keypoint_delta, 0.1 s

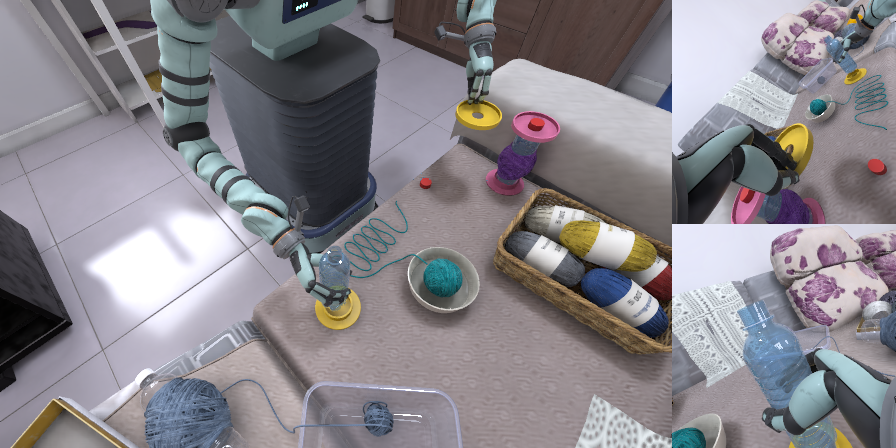R -6 554 264, 90 42 -10, -11 0 -99, 29, tips 12 17 104, 18 57 104, 4 60 105. L 304 454 684, 3 98 -21, -11 22 97, 0, tips 13 -33 104, 19 -42 105, 4 -43 105. Camera 677, -3 81 59, 100 4 0

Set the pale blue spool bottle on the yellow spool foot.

R500505500499498485503498514t502517497i499489497m500493498 L500500500500501504501499496t501480491i497512494m500506496
